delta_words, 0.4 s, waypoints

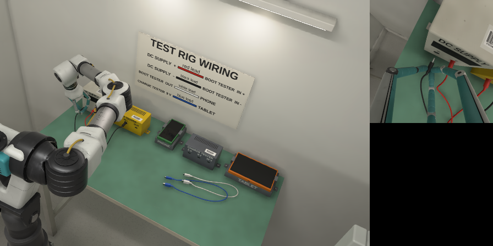R -323 1184 1279, 15 95 27, 87 0 -49, 4, tips 0 -17 198, 4 2 200, -3 3 198. Base. Camera 1233, 11 68 73, 99 -16 0

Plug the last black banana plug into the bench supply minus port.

R right 6 away 13 tipaway 0 open 13t500516495i476486487m520488490 B500500500
